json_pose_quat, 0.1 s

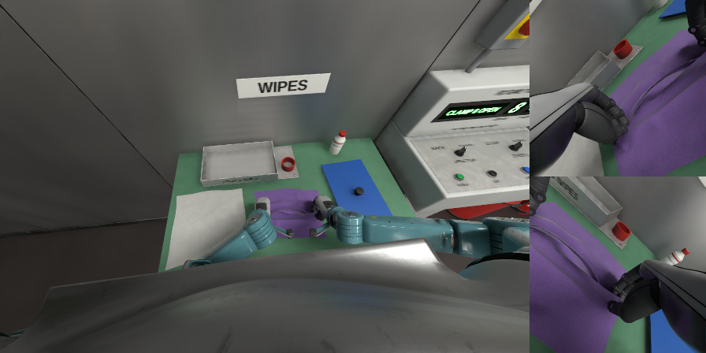R 304 -235 15, 1 0 -100, 100 -8 1, 0, tips 16 41 122, 24 55 124, 6 56 124. L 320 -34 21, 1 0 -100, -100 8 -1, 0, tips 16 -42 122, 23 -51 124, 7 -54 124. Base. Head -7 58. Camera 94 -8 667, 52 -6 -85, -12 -99 0
{"right": {"position": [0.304, -0.235, 0.015], "rotation": [0.000, 0.734, 0.679, 0.004], "gripper": 0.000, "thumb": [0.016, 0.041, 0.122], "index": [0.024, 0.055, 0.124], "middle": [0.006, 0.056, 0.124]}, "left": {"position": [0.320, -0.034, 0.021], "rotation": [0.004, -0.679, 0.734, -0.006], "gripper": 0.000, "thumb": [0.016, -0.042, 0.122], "index": [0.023, -0.051, 0.124], "middle": [0.007, -0.054, 0.124]}, "base": [0.000, 0.000, 0.000], "head": [-0.122, 1.018]}

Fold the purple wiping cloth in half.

{"right": {"position": [0.304, -0.235, 0.018], "thumb": [0.017, 0.046, 0.121], "index": [0.023, 0.053, 0.123], "middle": [0.006, 0.054, 0.123]}, "left": {"position": [0.320, -0.034, 0.023], "thumb": [0.016, -0.048, 0.120], "index": [0.022, -0.048, 0.123], "middle": [0.006, -0.052, 0.123]}, "head": [-0.119, 1.018]}
